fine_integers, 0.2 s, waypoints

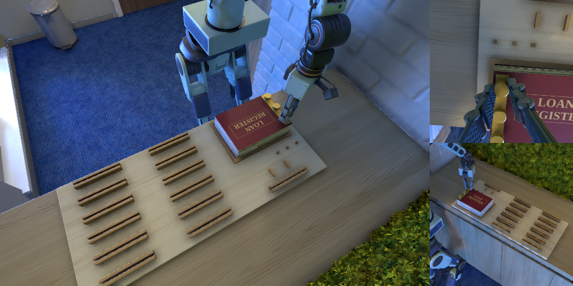R 460 -17 112, 2 0 -100, 34 -94 1, 23. Base. Camera 716 -445 687, -41 26 -87, 49 87 3
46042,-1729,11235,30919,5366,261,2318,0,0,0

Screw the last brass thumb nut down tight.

45879,-1688,11243,31346,-2140,177,0,4,2,0
